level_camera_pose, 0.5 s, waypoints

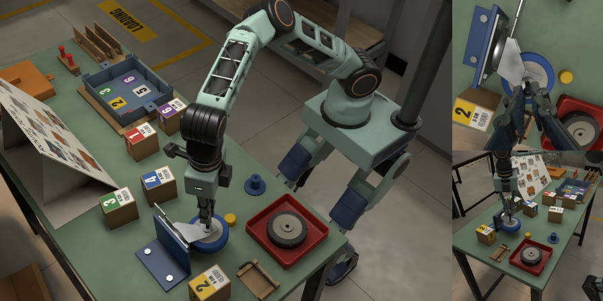R -36 880 594, -1 100 0, 25 0 97, 10. Base. Camera 1025, 1 75 66, 100 -1 0
R491720398499600500525500597010 B500500500

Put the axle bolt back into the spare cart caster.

R491723398501600500525500597000
